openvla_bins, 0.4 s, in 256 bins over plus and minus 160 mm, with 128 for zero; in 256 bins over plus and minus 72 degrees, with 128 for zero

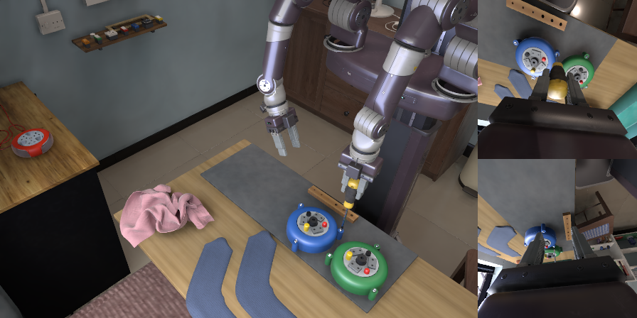R 163 -36 1256, 31 88 35, 74 -45 49, 52. L 305 83 1045, -1 75 66, 78 41 -46, 32. Base. Camera 976, 0 -75 -67

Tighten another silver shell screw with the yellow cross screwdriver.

128 128 128 128 128 128 142 128 129 128 129 60 67 40 128 128 128
